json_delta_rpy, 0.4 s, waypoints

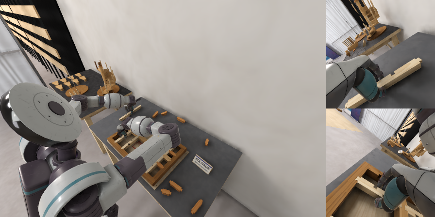R 483 353 833, 0 2 -100, 0 100 2, 33, tips 21 31 153, 34 84 154, 9 84 154. L 740 611 808, 0 0 -100, 4 -100 0, 18, tips 22 -38 153, 34 -77 155, 9 -77 154. Base. Camera 135 -567 1848, 53 57 -63, 69 -72 -6

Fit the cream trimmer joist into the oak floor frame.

{"right": {"position": {"x": 1.7, "y": -9.7, "z": 30.4}, "rotation": {"roll": 0.0, "pitch": 0.0, "yaw": -1.0}, "grip": 0.28, "thumb": {"thumb_x": 0.0, "thumb_y": 0.2, "thumb_z": 0.0}, "index": {"index_x": 0.0, "index_y": 0.1, "index_z": 0.0}, "middle": {"middle_x": 0.0, "middle_y": -0.6, "middle_z": 0.0}}, "left": {"position": {"x": 0.2, "y": 0.1, "z": 35.9}, "grip": 0.03, "thumb": {"thumb_x": 0.7, "thumb_y": -14.8, "thumb_z": -3.9}, "index": {"index_x": -1.6, "index_y": 8.2, "index_z": -2.1}, "middle": {"middle_x": -1.0, "middle_y": 8.0, "middle_z": -3.0}}, "base": {"forward": 0.1, "left": 0.1, "turn_left": 0.0}}
